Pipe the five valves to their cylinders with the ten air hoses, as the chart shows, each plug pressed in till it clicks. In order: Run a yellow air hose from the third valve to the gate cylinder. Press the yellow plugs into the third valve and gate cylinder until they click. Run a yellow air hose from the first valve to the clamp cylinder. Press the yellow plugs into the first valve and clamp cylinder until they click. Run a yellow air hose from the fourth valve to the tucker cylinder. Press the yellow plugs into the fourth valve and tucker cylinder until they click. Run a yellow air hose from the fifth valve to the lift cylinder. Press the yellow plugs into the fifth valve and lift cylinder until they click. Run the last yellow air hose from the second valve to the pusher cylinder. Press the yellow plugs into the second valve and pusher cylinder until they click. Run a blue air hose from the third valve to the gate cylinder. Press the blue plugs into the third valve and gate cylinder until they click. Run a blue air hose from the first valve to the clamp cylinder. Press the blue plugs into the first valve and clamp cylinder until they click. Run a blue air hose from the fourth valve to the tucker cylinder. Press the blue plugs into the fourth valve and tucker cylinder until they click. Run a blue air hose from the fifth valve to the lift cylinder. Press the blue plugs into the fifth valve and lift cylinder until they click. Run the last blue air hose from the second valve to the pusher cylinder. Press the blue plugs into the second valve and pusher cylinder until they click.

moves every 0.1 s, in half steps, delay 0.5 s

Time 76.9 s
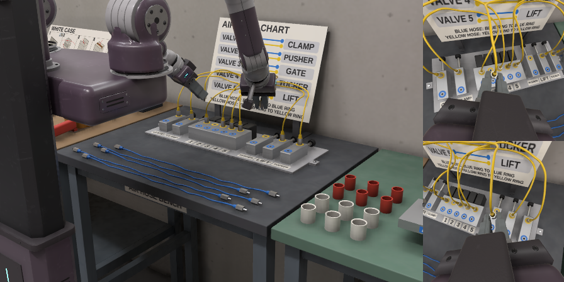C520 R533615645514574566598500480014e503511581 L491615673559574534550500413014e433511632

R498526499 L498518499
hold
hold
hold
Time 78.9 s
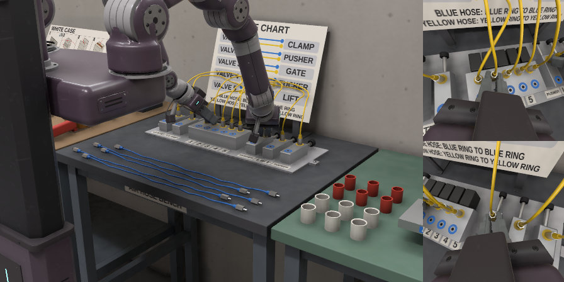C520 R536639652513571569598501481014e507538586 L497636678561571536550500414014e438534637

R499498497500500500510 L499500497500500500510
R499498497500500500507 L499500497500500500507
R498498499 L498498499
hold
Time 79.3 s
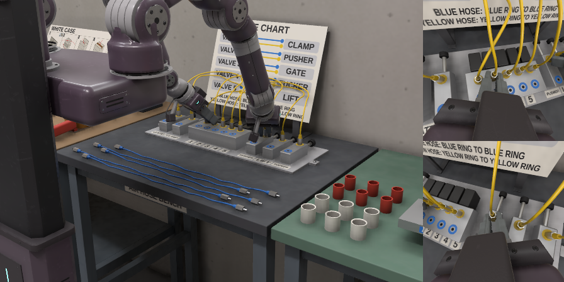C520 R536639652513572568598501480014e506537585 L498636678560572535550500414014e438533637

R497496501 L498494499
R499482509498500499500 L506484501
R502472515 L513474505499500502500
R502472515 L512472507
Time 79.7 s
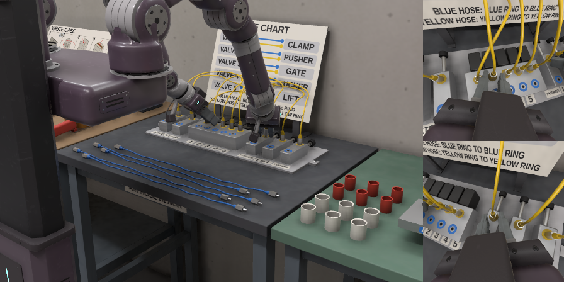C520 R536639651512572568598502481021e506537585 L498636678560572535550500414022e438533636

R502476513 L509478505501500503500
R500484507 L505486503
L503494499
hold
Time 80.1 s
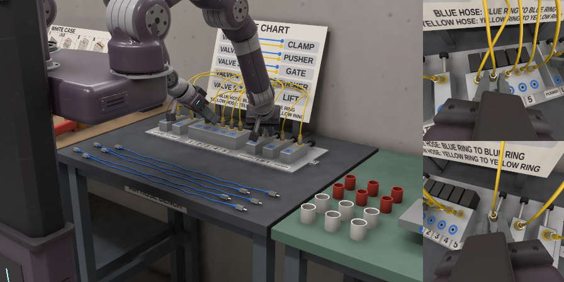C520 R537638652513572568598501481021e506536586 L498635678560572535550500414021e438532636

hold
L496498500
R499500497500500500480 L495498501500500500480
hold
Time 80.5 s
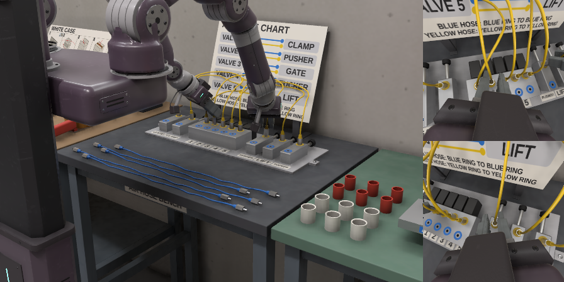C520 R537633655513573568598501480021e506532587 L500631680559573535550500414021e439529636

hold
hold
hold
R497500498 L499500497
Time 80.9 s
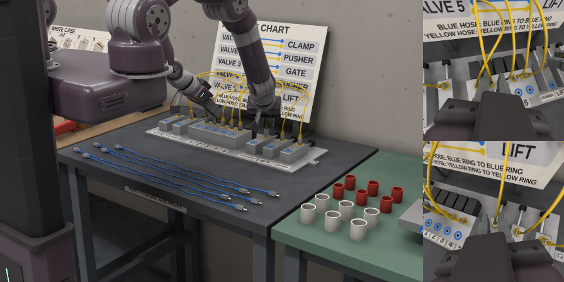C520 R537633655513573568598501481021e506532587 L500630680559573535550500414021e439529636

R494504499 L499504495
R492510498 L497512493
R493520496 L497520493
R493524496 L497526493
R493528496 L496528495
R495528497 L495526497
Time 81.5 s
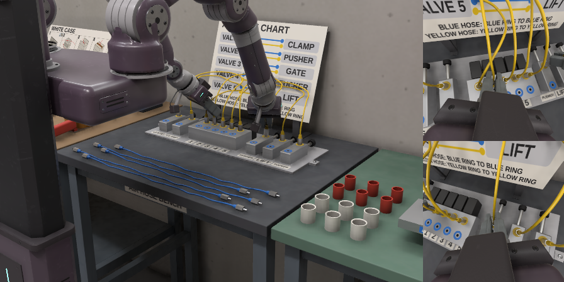C520 R538633655513573568598501481010e506532587 L500630680559573535550500414009e439529636

R497520498
R497512498 L498512496
R498502499 L498502496
R498498499 L499498497
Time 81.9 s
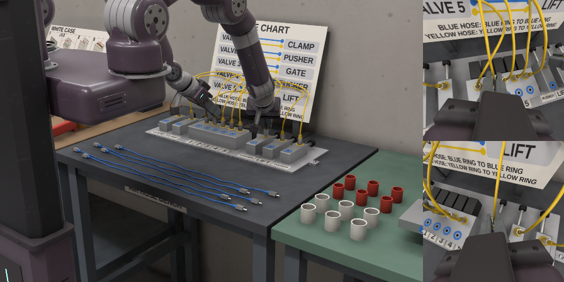C520 R537634655513571569598500480009e506534587 L501631679560571536550501414009e439531636

R498494499 L499494497
hold
hold
hold
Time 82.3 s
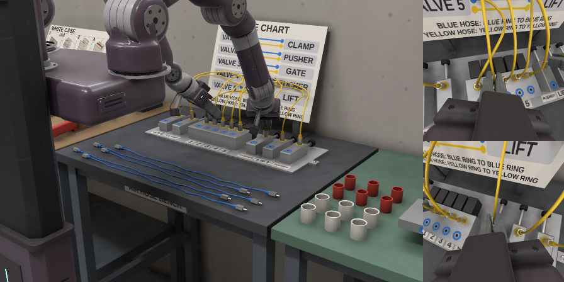C520 R537634655513572569598501481009e506535587 L501632680560572535550501414009e439531636

R498492499
R498490499
hold
R497490498
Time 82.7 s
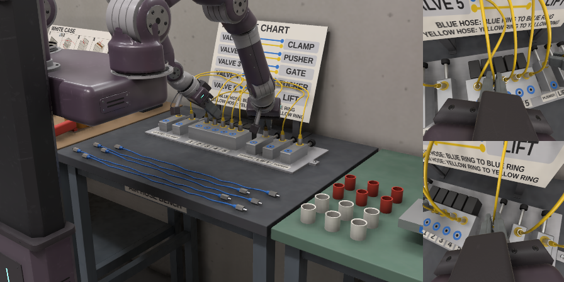C520 R537635655512573567598501481009e506533587 L501632680559573535550501414009e439530636

hold
hold
hold
R497494498501500498516 L498496496500500500516
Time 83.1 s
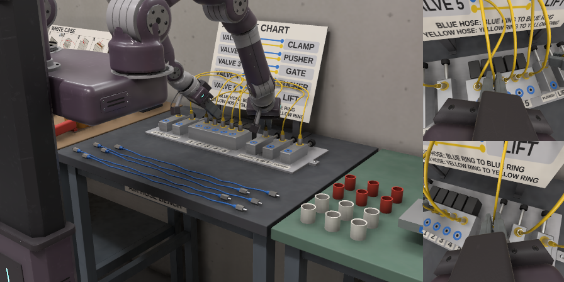C520 R537634655512573567598501481009e506533587 L501631680559573535550501414009e439530636

hold
hold
L497500498
R498500496 L496498500
R495484481 L482484491
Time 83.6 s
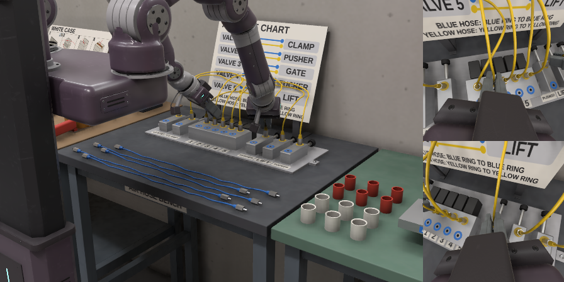C520 R537634655513573567598501480008e506532587 L501631680559573535550501414009e439530636

R491466460 L465466481
R488458446490494497500 L453458474501506510500
R489462440478488494500 L448462474501512522500
R493470442473486491500 L447472480501516529500
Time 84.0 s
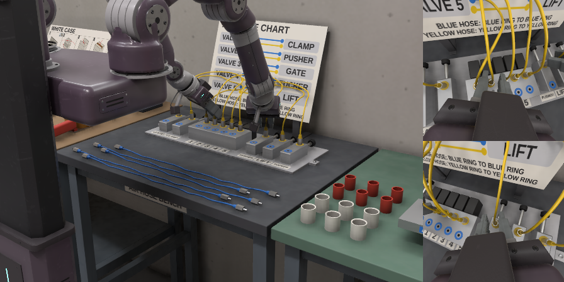C520 R537633655513573568598500481024e505532587 L501631679559573535550501414025e439529636

R494480443468484490500 L446482484504518533500
R495488441467482489500 L446490489503520534500
R496492440467482489500 L444494488502520536500
R498494438467484489500 L443496487502518536500
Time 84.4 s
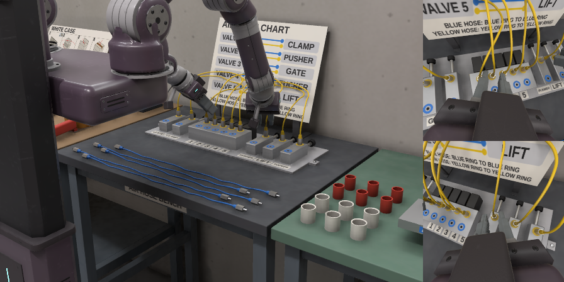C520 R536628648513574566598499482024e505524583 L495625676557575534549502413025e436521635

R498494438468484488500 L443496487503518534500
R496496437468482488500 L443498487503520534500
R496496437467482489500 L443498487503518534500
R498498438465484488500 L444500488503518537500
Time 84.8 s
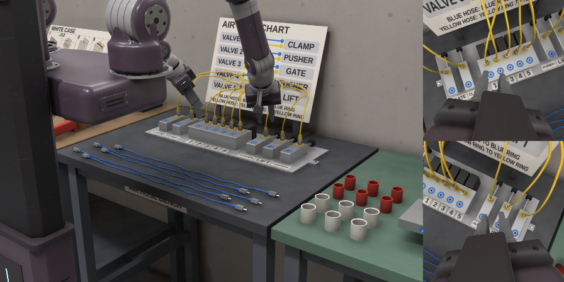C520 R535623636512586550599489495024e505512582 L483621672543585529535513407025e433511633

R496498440466484487500 L445498490503520537500
R495498439468482488500 L443498489503520534500
R494498436467482489500 L443498487503518534500
R494498436465484488500 L443498487505518535500
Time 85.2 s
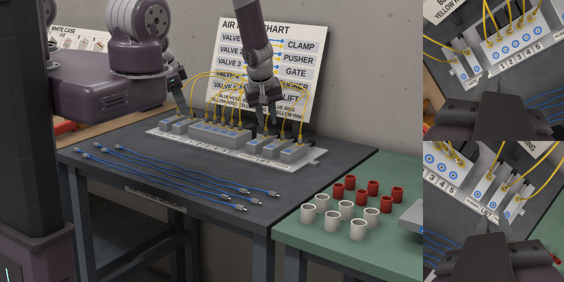C520 R535622621515595528597480514024e507503583 L470620669522594525514522404025e430506630

R494498436466484487500 L443500487505518535500
R496502437468482488500 L443502487502518536500
R496506440468482488500 L444506488502518536500
R496510440465484488500 L444510488503518534500
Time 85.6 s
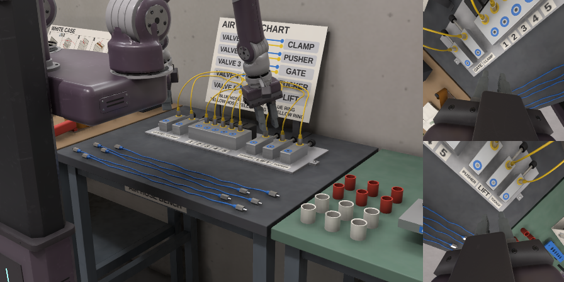C520 R535621610520597510593477529024e507499586 L460620667504597525497525403025e430506629

R495514441465484488500 L446516489505520535500
R494520443468482488500 L448522490505520535500
R495526446468482488500 L451526489503518534500
R496532449468482488500 L453532488504518533500
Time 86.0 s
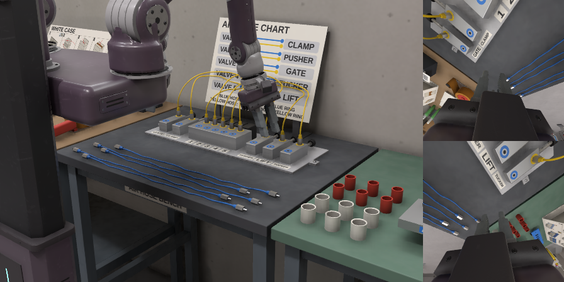C520 R535621595530595488585479548024e506500589 L447620664480594528475523406025e432507627

R495536453468482488500 L455536489504520533500
R496538456468484488500 L457536490504518533500
R495538457470484487500 L461538491503518530500
R496536460477488491500 L464536490503514523500
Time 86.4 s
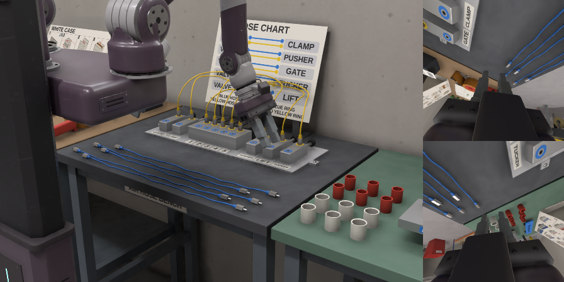C520 R534624585539588473577485562024e505505592 L437624662463587534458517411025e434511626

R497532463487492495500 L467532489502506513500
R496520476 L478518494501502505500
R496506491 L492506498
hold
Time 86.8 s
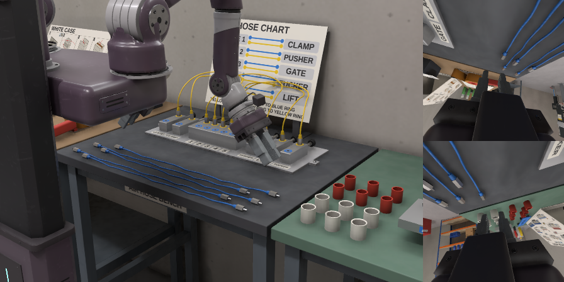C520 R534632574551576459567494574024e504519597 L428632660448575541444506418025e439523624

hold
hold
hold
R498500499
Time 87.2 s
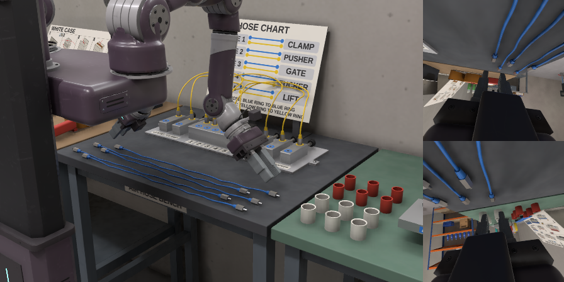C520 R534639567557569455562500578024e504530598 L422638659442568545438500421025e440532623

R498502499
hold
hold
R501524503500504500496 L501524503500500500496
R501548505500508500500 L502546504
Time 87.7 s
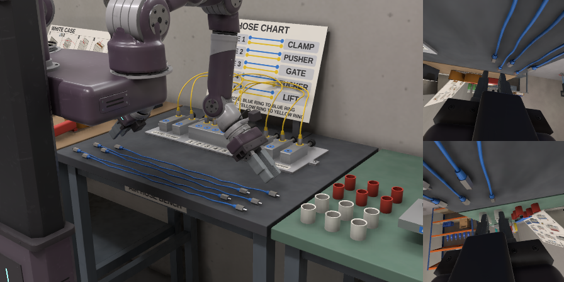C520 R534639567557569455562500578024e504530598 L421638659442568545438500422025e440533623

R502546504 L502546504
R499532502 L502532501
R498518499 L497518498
R497506498 L497506498
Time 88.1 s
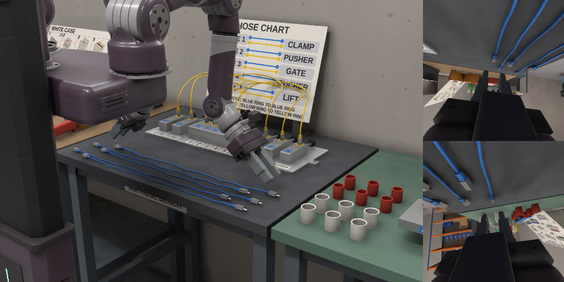C520 R534640567557569455563500578024e504531598 L422639659442568545438500422023e440532623

R498500499
L501500498
hold
R498500499500500500480 L500498500500500500480
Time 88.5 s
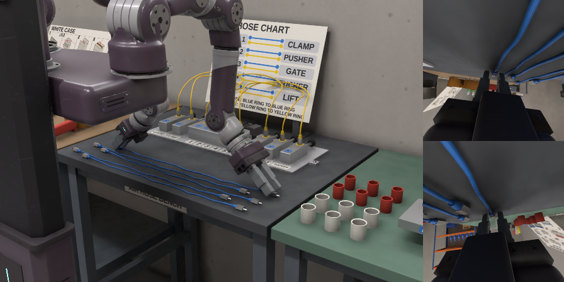C520 R534649568555568452565500576020e504540599 L422648660442568545438499421021e441542624

hold
hold
hold
R500496500 L498496499
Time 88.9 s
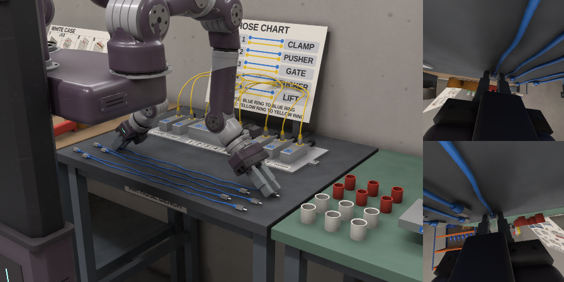C520 R534650568555568453565500576021e504541599 L422649659442568545438500422021e441543624

R497476501 L500476496499500497500
R495452501502502501500 L503454495499498495500
R489432510507508504500 L503436499497494489500
R484424519511514509500 L501428505498488480500
R479434532516516512500 L498436515498484473500
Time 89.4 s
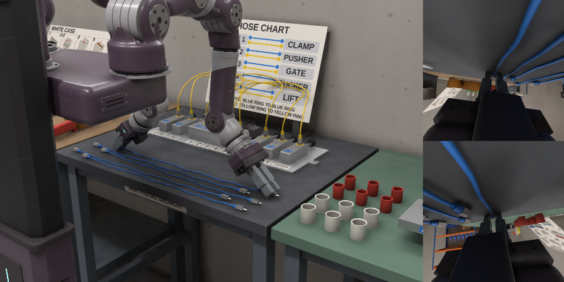C520 R534650568555568452565500576014e504541599 L422648660442568545438500422014e441543624

R476448539518518513500 L496450523494482471500
R474458543521520512500 L495460527493482468500
R475464546524522514500 L497464528496482467500
R476466544524524514500 L495466527496482467500
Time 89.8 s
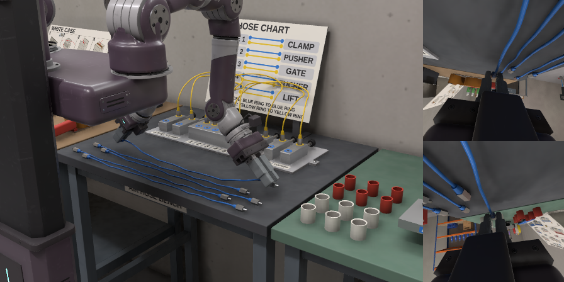C520 R533639570552572454568498574014e503525599 L423638660446573543440503420014e438527625

R477468542525526513500 L496468526496482467500
R477470542528526512500 L496468526495484469500
R475470541528526512500 L496470526495484469500
R475472541528526512500 L497474524495484469500
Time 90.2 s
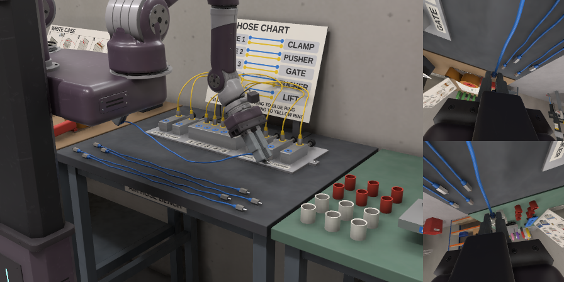C520 R529629578541581458576496565014e501513598 L423629664458584535451512414014e430515629

R477476542529526510500 L498476522495484469500
R477478542530526509500 L503476523497484470500
R476478544530526509500 L503478523496484472500
R474480547531524507500 L504480524496486472500
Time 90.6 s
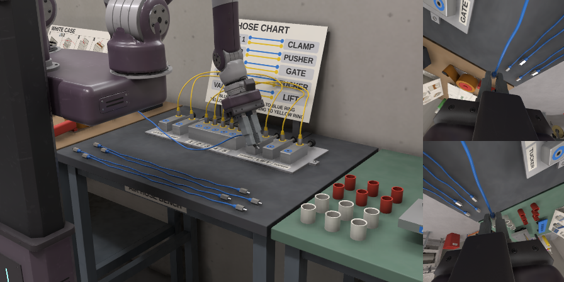C520 R523622587526591468587492549014e500501594 L422622670476593528467519408014e419505632

R472482555532522505500 L509480524497486470500
R471484557532520505500 L512484523497484470500
R473486556533518503500 L512486523496486472500
R474488552531518502500 L512488519495488474500
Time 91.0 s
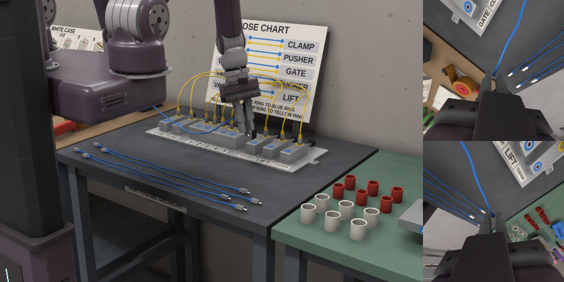C520 R518617597515597483595490529014e499493591 L422617675495597524483522404014e411497637

R473490549531516502500 L511488516495488474500
R471490548531516502500 L513488517498486473500
R470488550532516501500 L513486517498486473500
R470488554535516500500 L514486520497486470500
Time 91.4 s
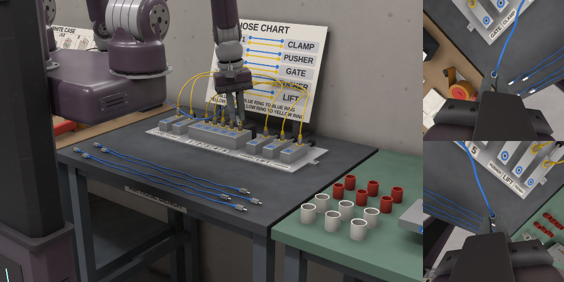C520 R513613609510599503599490511014e496489589 L424613681513597521499522402014e408492646

R471488557535516500500 L515486521495484469500
R468490565535516500500 L525490520497484470500
R465494577537514501500 L539494516497486470500
R464502591538512499500 L561502506497486470500
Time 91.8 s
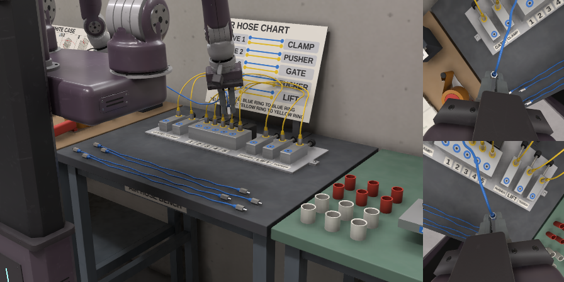C520 R507611620510597524599491496014e490489585 L426611685530593520513517402014e404491654

R467516599535512500500 L583514498497486470500
R482536592526510499500 L587536503497488477500
R499552579516506500500 L579554512498492487500
R512562558509504501500 L559564519501498494500
